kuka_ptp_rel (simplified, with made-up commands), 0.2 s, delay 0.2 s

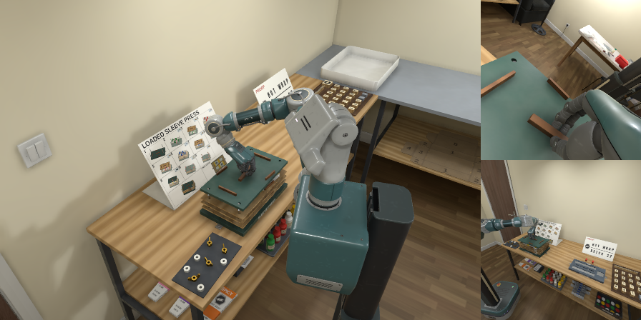R joints 116 76 -132 93 -68 109 27, 343 -434 156, -6 -1 -100, -98 21 5, 7, tips 15 37 123, 23 58 125, 6 58 124, -10 43 55, -22 42 51. Torso joints 710. Base. Camera 81 629 1062, 20 -76 -61, -97 -25 0

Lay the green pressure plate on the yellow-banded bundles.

PTP_REL {A1 -0.51, A2 -0.15, A3 -0.02, A4 -0.56, A5 0.43, A6 -0.16, A7 -0.42}
GRIP(0.0)
SET_torso({t1 -4.7})
